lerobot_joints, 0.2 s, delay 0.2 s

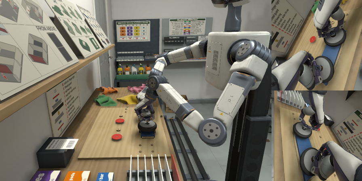R joints 66 47 -91 119 43 -54 42, 472 -87 72, 0 -2 -100, 76 65 -2, 7, tips 18 31 106, 18 62 108, 6 45 63, -10 42 56, -22 42 51. L joints 32 21 -42 113 30 -96 15, 477 72 78, -15 18 -97, -81 55 22, 8, tips 18 -31 107, 18 -61 108, 6 -45 62, -10 -43 56, -22 -42 51. Torso joints 759. Base. Camera 550 966 522, -2 -96 -29, -100 3 -2
{"right_j1.pos": 66.2, "right_j2.pos": 47.0, "right_j3.pos": -90.5, "right_j4.pos": 118.9, "right_j5.pos": 42.8, "right_j6.pos": -53.8, "right_j7.pos": 42.0, "right_grip.pos": 7, "right_thumb_x.pos": 17.8, "right_thumb_y.pos": 31.3, "right_thumb_z.pos": 106.0, "right_index_x.pos": 17.8, "right_index_y.pos": 62.2, "right_index_z.pos": 108.0, "right_middle_x.pos": 6.4, "right_middle_y.pos": 44.6, "right_middle_z.pos": 62.9, "right_ring_x.pos": -10.4, "right_ring_y.pos": 42.3, "right_ring_z.pos": 56.0, "right_little_x.pos": -22.0, "right_little_y.pos": 42.0, "right_little_z.pos": 51.0, "left_j1.pos": 31.6, "left_j2.pos": 21.0, "left_j3.pos": -42.1, "left_j4.pos": 112.7, "left_j5.pos": 30.0, "left_j6.pos": -96.2, "left_j7.pos": 15.3, "left_grip.pos": 8, "left_thumb_x.pos": 18.0, "left_thumb_y.pos": -30.6, "left_thumb_z.pos": 107.0, "left_index_x.pos": 17.9, "left_index_y.pos": -61.3, "left_index_z.pos": 107.9, "left_middle_x.pos": 6.1, "left_middle_y.pos": -45.4, "left_middle_z.pos": 62.5, "left_ring_x.pos": -10.1, "left_ring_y.pos": -43.1, "left_ring_z.pos": 56.3, "left_little_x.pos": -21.9, "left_little_y.pos": -42.0, "left_little_z.pos": 51.3, "t1.pos": 758.6, "forward.pos": 0.0, "left.pos": 0.0, "turn_left.pos": 0.0}

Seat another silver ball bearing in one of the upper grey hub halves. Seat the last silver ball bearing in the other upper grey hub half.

{"right_j1.pos": 65.9, "right_j2.pos": 46.9, "right_j3.pos": -90.6, "right_j4.pos": 118.7, "right_j5.pos": 42.4, "right_j6.pos": -53.7, "right_j7.pos": 42.1, "right_grip.pos": 0, "right_thumb_x.pos": 17.4, "right_thumb_y.pos": 35.8, "right_thumb_z.pos": 103.4, "right_index_x.pos": 18.8, "right_index_y.pos": 55.2, "right_index_z.pos": 104.0, "right_middle_x.pos": 6.4, "right_middle_y.pos": 44.6, "right_middle_z.pos": 62.8, "right_ring_x.pos": -10.6, "right_ring_y.pos": 42.4, "right_ring_z.pos": 55.7, "right_little_x.pos": -21.6, "right_little_y.pos": 42.1, "right_little_z.pos": 51.1, "left_j1.pos": 31.4, "left_j2.pos": 21.1, "left_j3.pos": -42.2, "left_j4.pos": 112.1, "left_j5.pos": 29.9, "left_j6.pos": -95.5, "left_j7.pos": 15.0, "left_grip.pos": 0, "left_thumb_x.pos": 18.0, "left_thumb_y.pos": -36.7, "left_thumb_z.pos": 103.8, "left_index_x.pos": 19.3, "left_index_y.pos": -54.3, "left_index_z.pos": 104.1, "left_middle_x.pos": 6.1, "left_middle_y.pos": -45.5, "left_middle_z.pos": 62.4, "left_ring_x.pos": -10.2, "left_ring_y.pos": -43.3, "left_ring_z.pos": 56.1, "left_little_x.pos": -21.5, "left_little_y.pos": -42.0, "left_little_z.pos": 51.2, "t1.pos": 758.6, "forward.pos": 0.0, "left.pos": -0.1, "turn_left.pos": 0.0}
